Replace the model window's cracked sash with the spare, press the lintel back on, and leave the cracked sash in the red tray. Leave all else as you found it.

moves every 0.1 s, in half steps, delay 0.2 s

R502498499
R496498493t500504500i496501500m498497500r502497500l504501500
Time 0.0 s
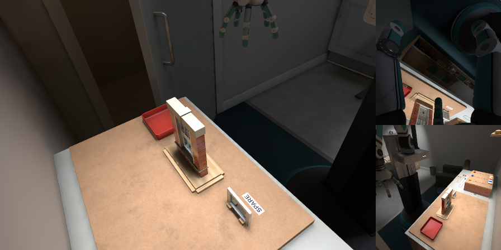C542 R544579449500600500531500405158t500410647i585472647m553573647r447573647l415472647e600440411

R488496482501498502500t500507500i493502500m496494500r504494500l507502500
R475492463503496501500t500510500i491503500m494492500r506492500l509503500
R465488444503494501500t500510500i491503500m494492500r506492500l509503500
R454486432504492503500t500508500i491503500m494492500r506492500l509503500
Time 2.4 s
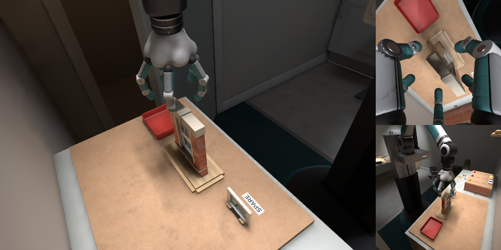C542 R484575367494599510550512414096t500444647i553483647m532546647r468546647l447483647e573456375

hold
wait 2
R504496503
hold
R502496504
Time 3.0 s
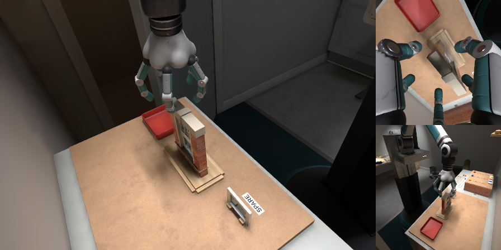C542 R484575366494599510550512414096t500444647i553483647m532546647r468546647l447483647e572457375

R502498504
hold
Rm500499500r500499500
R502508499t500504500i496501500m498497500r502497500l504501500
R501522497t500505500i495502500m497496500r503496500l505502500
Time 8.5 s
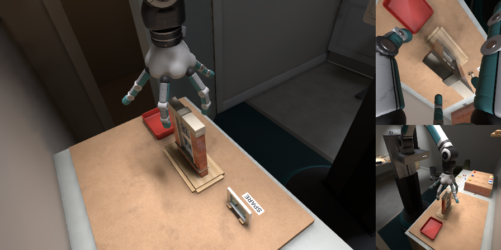C542 R484578365496600508534509406135t500424647i610465632m545561647r456561647l390464632e570459375

R504494495498536501500t500506500m494491500r506491500
R506500494498536501500t500507500m493491500r506491500
R506500494498536501500t500508500m493491500r507491500
R506500494498536501500t500508500m493491500r507491500
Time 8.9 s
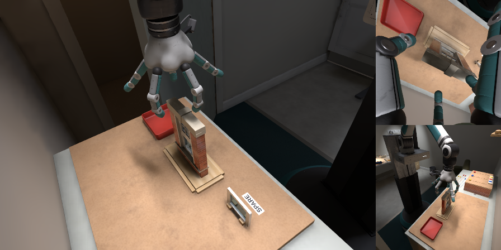C542 R485575364499600507507507400113t500432647i610465632m537551647r463551647l390464632e571458375

R506500494496536502500t500508500m493491500r507491500
R506500494496536502500t500508500m493491500r507490500
R506500494497536499500t500508500m493491500r507490500
R506500494497536499500t500509500m493490500r507490500
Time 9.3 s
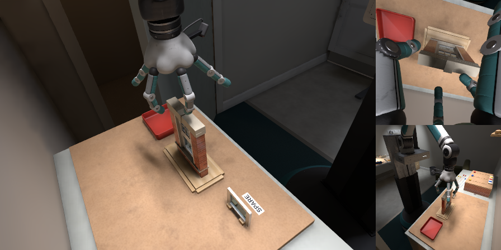C542 R486576362499600505479505402088t500442647i610465632m529540647r471540647l390464632e571458374

R506500494498536501500t500510500m497495500r503496500
R506500494498534501500t500511500m497495500r503496500
R506500494496534502500t500511500
R505500497496536502500t500502499m499498499
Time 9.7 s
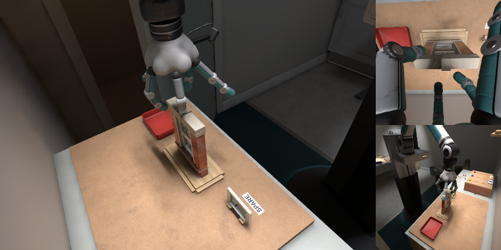C542 R487576360501600504453504412065t500454647i610465632m522531647r478531647l390464632e571458374

R505500497498536501500t500511496i501499499m493490496r507490496l499500499
R506500494498536501500t500502500i503499497m499500500r500499500l497499498
R508500493498536501500t500502501
R507500496498534501500t500502500i502499498m499499500r500499500l498499498
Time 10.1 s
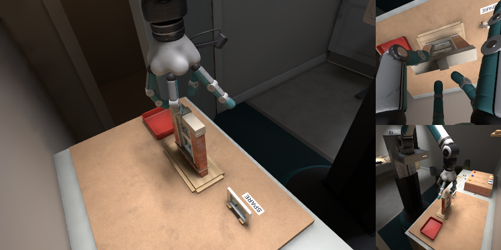C542 R488577359500600502431502427048t500465645i610464632m518524645r482524645l390464632e571458374

R505500497497528499500t500501501i503499497m502502501r499502501l498500498
R504498498497520499500
R502498499498514501500i502499498
Rm501501500r499501500
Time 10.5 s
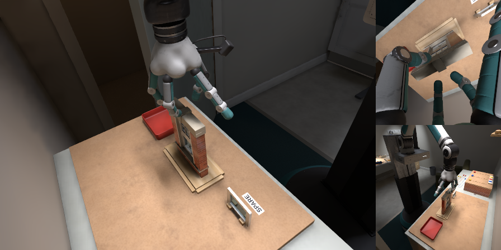C542 R489577357501600500416501446050t500466646i611464631m519526646r481526646l388464629e572457374

hold
R501498502500500500500
hold
R504502503t500503500m498498500r502498500
R504516503t500506500m497496500r503496500
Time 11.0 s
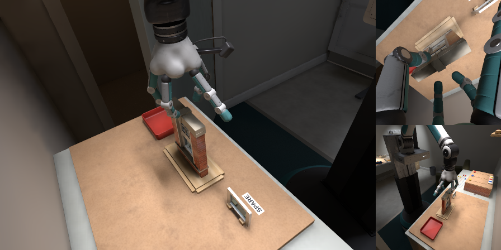C542 R489577357500600500414500450053t500465647i613463629m520528647r480528647l387464629e572457374

R503530501t500506500m497496500r503496500
R501534502t500506500m497495500r503496500
R501530502t500506500m497495500r503496500
R504516503t500506500m497495500r503496500
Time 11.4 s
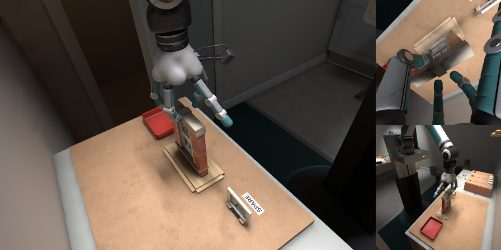C542 R489582357501600500414501450044t500471647i613463629m518525647r482524647l387464629e570459373

R503504501t500506500m496495500r503496500
Rt500506500m496495500r503496500
Rm500500499r504495499
Rt500504498i499500500m498496498r502497498l501500501
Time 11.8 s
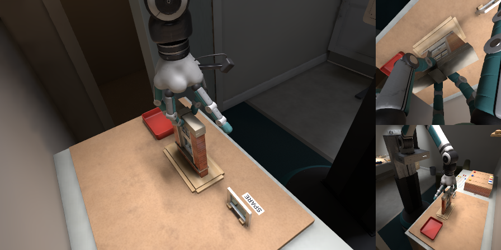C542 R489585357500600500414500450032t500478647i613463629m514520647r485520647l387464629e569461373

Rt500509495i497501503m495492496r505493496l504501503
Rt500512493i494502505m493490495r506491495l506502505
Rt500510495i493502506m495492496r504493496l506502505
Rt500509495i494502505m496493496r504493496l506502505
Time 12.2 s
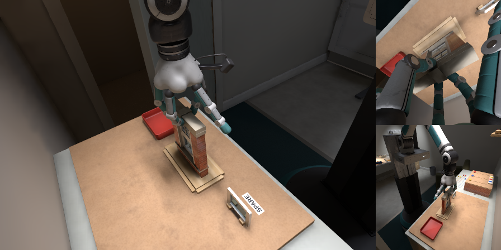C542 R489585357500600500414500450029t500479647i610464632m513519647r486519647l389464631e569461373

Ri494502505m496492496l506502505
R502494504t500510495r504492496l506502504
R502482504l506502504
R506470506i498501501l507502504
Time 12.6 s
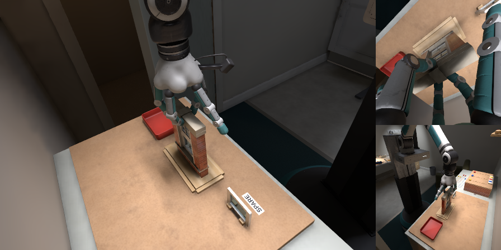C542 R489585357500600500414500450028t500479647i602466638m513519647r486519646l397467637e569461373

R514464522t500511494m496492496r505492496l507502504
R523470542l506502503
R536492565i496501502m496491496l505501503
R544516581i495502503l504501502
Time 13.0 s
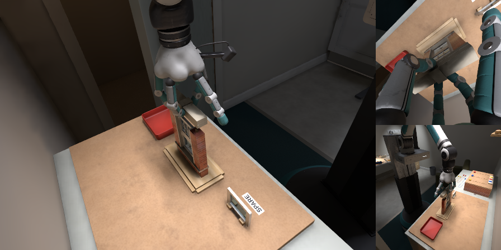C542 R491579360500600500414500450028t500479646i599468640m513519647r487519646l405469641e571457374

R544540581t500512494i494502503r505491495l504501502
R539560567i495502503m495490495r505490495l503501502
R527580545i496501502
R514594526t500513493i496501502
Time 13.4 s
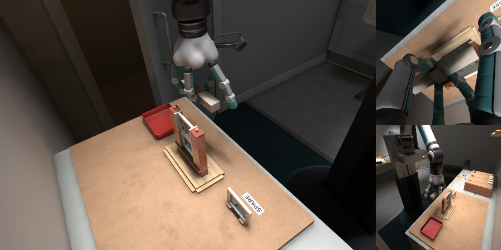C542 R499585376500600500414500450028t500479646i594469643m513518647r487519646l409471644e575453381

R509600513i498501501
R508600510
R507592508
R507580508
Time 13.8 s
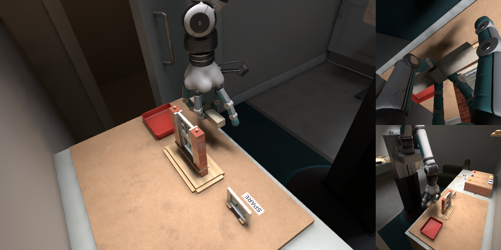C542 R502606381501600500414501450028t500480646i590471645m513518647r487519646l411471645e567462384

R506558506
R502536504
R501516502
hold
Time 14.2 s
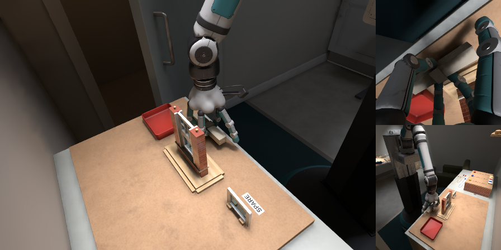C542 R503622383501600500414500450028t500480646i590471645m513518647r487519646l411471645e559473384

hold
Ri499500500r504489495
hold
hold
R502496499
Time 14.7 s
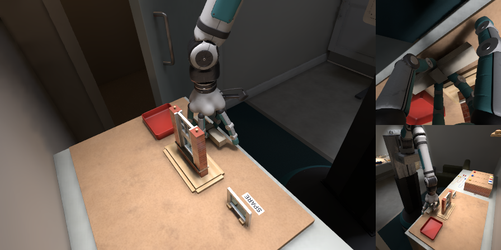C542 R503623383500600500414500450028t500480646i590471645m513518647r487519646l411471645e558475384

hold
R502498499
hold
hold
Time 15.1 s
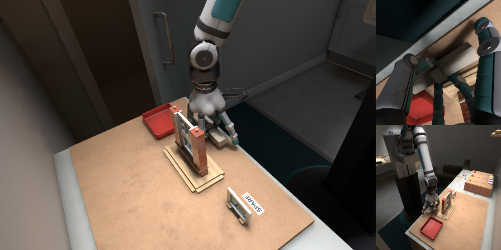C542 R503623382500600500414500450028t500479646i589471645m513518646r486519646l411471645e558475384

R503506501497502499500
R503514501
R501516502
R500512500
R503506501
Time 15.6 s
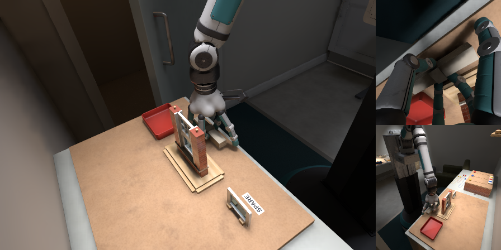C542 R503625382501600499413500450028t500479646i589471645m513518646r486519646l411471645e558476384

hold
R503498501499500498500m496489495
hold
hold
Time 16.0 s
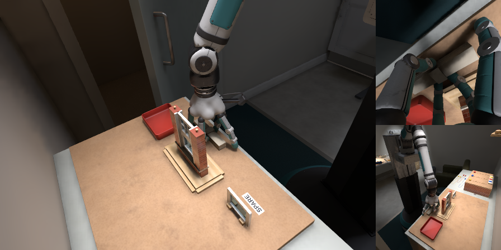C542 R503627382501600499413500450028t500479646i589471645m513518646r486519646l411471645e557478384

Rt500510495m497492496r503492496
R501498502500502500500t500503499m499497499r501497499
Rt500499500m500501500r500501500
hold
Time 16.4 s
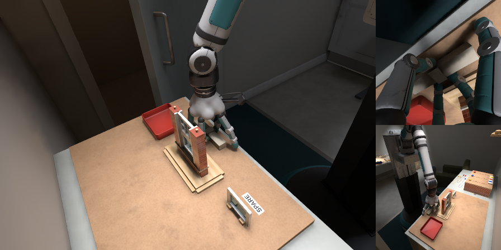C542 R503627382502600498413501451028t500479646i589471645m513518646r487519646l411471645e557478385

R502498499501498502500t500500499m501501500r499501500
R502494499
R503482501500500500500t500498500m502502500r498502500
R501466502t500492500i508497496m504505500r496505500l492497496
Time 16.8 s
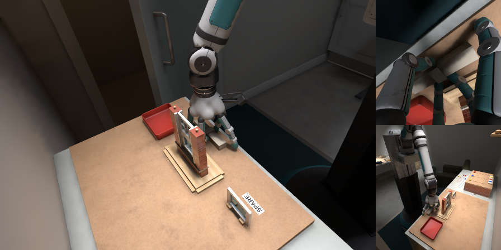C542 R503627382501600499413501450032t500477647i589471645m514520647r486520647l411471645e557478384

R501442502t500491500i515495491m504505500r496506500l487496492
R503420501t500494500i516495490r497504500l484495490
R503402501t500498500i514496490r499501500l487496491
R503394501i510497492l489497492
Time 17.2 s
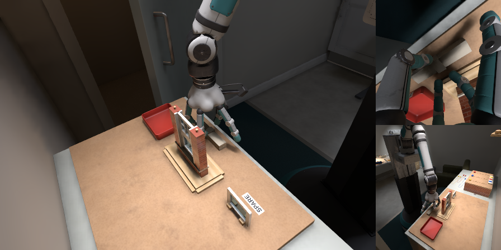C542 R503617382501600499413500451045t500469647i599468640m517524647r482525647l402468640e560472385

R502392499501498502500l493498494
R498394496
R488404479i502499498l498499498
R477416458502500499500
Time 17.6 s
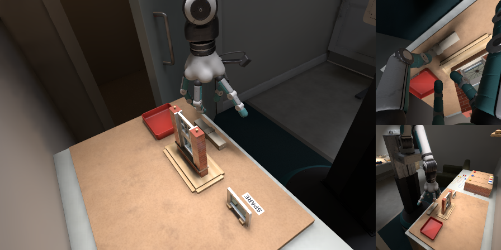C542 R503594382500600499413500450047t500468647i611464631m518525647r482525647l389464631e570458385

R464444433
R457474417500500500500
R456496415
R460504426
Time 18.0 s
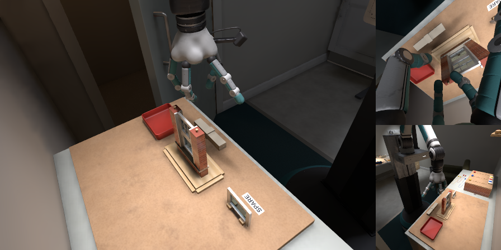C542 R497579371500600500413500450047t500468647i612463629m518525647r482525646l388464630e576452381

R475514454
R491522480
R498516496
R501504502
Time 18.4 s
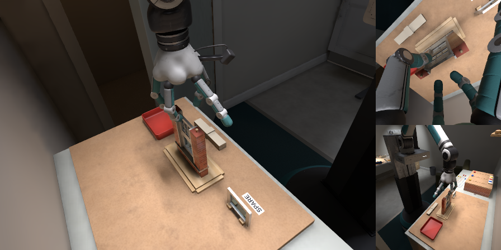C542 R489582357500600500413501450047t500468647i612463629m518525647r482525646l388464630e571458374

R502500504
hold
hold
hold
hold
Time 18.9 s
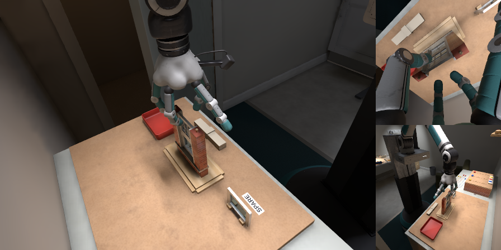C542 R489583357500600500413500450047t500468647i612463629m518525647r482525646l388464630e570460373

R502498504
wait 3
R501510502t500503500m498497500r502497500
R501524502t500505500m497495500r503496500
R501530502t500505500m497495500r503496500
R501526502t500505500m496495500r503496500
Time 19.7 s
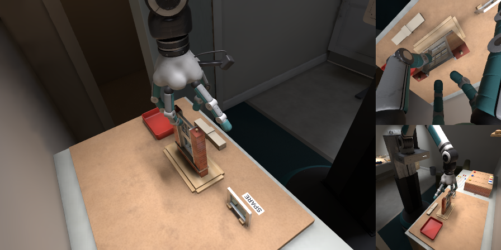C542 R489584357500600500413500450045t500469647i612463629m518525647r482525647l388464630e569460373

R504514503t500505500m496495500r503496500
Rt500505500m496495500r503496500
Rt500505500m496495500r503496500
R501498502t500505500m496495499r503496500
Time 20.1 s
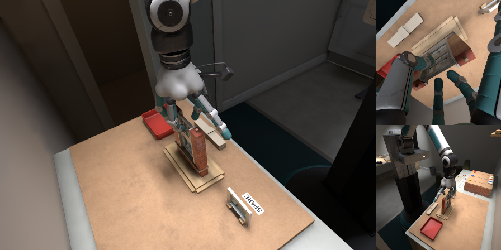C542 R489590357500600500413500450032t500476647i612463629m514519647r486520647l388464630e567463373

Rt500505500m496495499r503496500
Rt500505500m497495500r503495500
Rt500505500m497496500r503495500
Rt500505500m497496500r503495500
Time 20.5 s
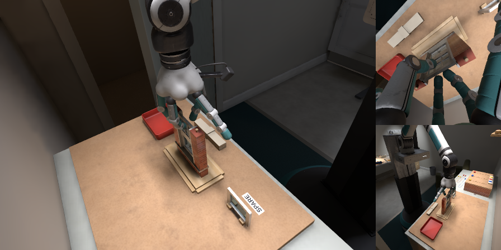C542 R489590357500600500413500450019t500482647i612463629m509513647r489515647l388464630e567463373

Rt500505500m496495500r504495500
Rt500505500m500499500r504495500
Rt500505500m500500499r505494500
Rt500502499m497496498
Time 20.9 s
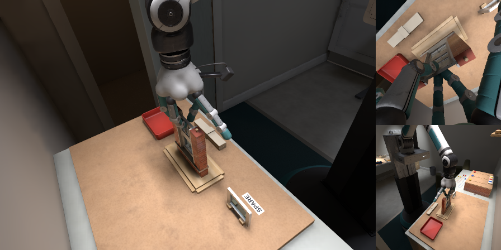C542 R489590357500600500413500450008t500489647i612463629m507509648r492510648l388464630e567463373

Rt500506496i498501502m494492496r505494495l502500501
Rt500511492i495502505m491489493r507490491l505502504
Rt500514491i494502505m490488491r508489490l506502505
Ri494502505l506502505
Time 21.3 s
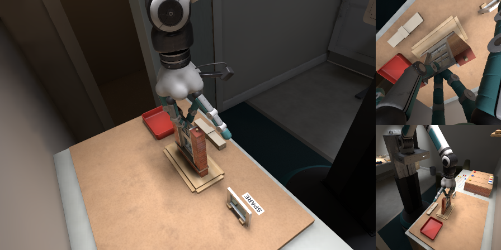C542 R489590357500600500413500450005t500490647i612463630m507508648r494508649l388464630e567463373

R501496502i494502505m492489492l506502505
R501482502i494502505l506502504
R503466501i494502504l506502504
R504448503t500512492i495502504l506502504
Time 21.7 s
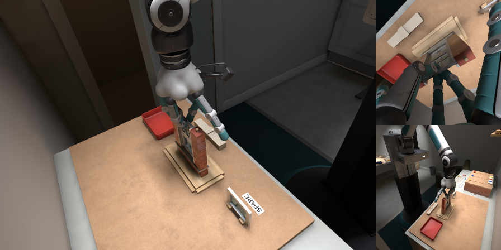C542 R489590357500600500413500450003t500491646i605466636m506508647r494508648l395466636e567463373

R504438503i496501503l507502504
R502434504i496501502l507502504
R500436500t500513492i500500499l507502504
R491442491i501500499l506502503
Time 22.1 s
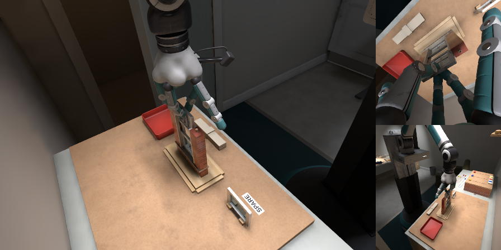C542 R489580357500600500413500450003t500491646i600468640m506507647r494508647l403468641e571458374

R477454478i497501502
R455480459i494502503
R437508443i496501502
R431536437i497501501
